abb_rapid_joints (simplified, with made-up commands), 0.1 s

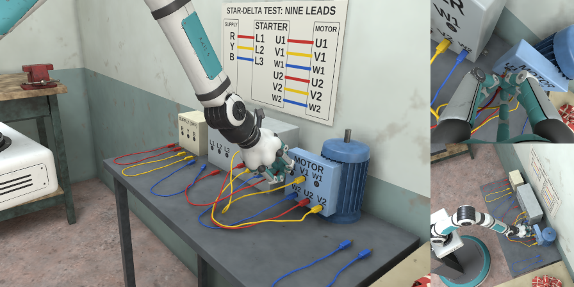R joints 26 38 114 -31 -18 128, 656 -242 117, 68 -15 -72, -42 -88 -22, 7, tips 0 -11 140, 6 -3 137, 6 7 139, -3 13 141, -11 -9 141. Torso joints 718. Base. Camera -56 -674 493, 69 63 -35, 68 -74 0
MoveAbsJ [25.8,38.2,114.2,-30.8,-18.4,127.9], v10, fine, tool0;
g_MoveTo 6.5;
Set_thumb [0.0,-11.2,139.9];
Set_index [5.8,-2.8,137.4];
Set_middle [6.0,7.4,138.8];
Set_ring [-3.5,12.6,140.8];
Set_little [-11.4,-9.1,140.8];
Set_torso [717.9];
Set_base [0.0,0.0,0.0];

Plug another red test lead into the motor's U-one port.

MoveAbsJ [26.0,39.2,113.2,-31.7,-18.5,128.5], v40, fine, tool0;
g_MoveTo 0.0;
Set_thumb [0.0,0.4,131.7];
Set_index [-9.5,3.0,124.4];
Set_middle [-6.2,-8.3,123.6];
Set_ring [3.6,-10.4,122.7];
Set_little [9.4,4.9,122.7];
